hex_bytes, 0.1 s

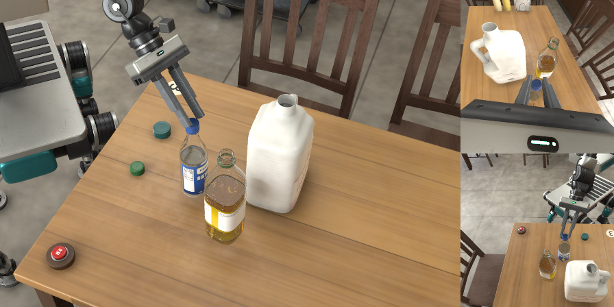R -64 952 914, 51 73 -46, -68 0 -74, 27. Camera 1205, 1 76 65, 100 -2 0

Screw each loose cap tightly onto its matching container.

8017F98017ED7EE811CAD
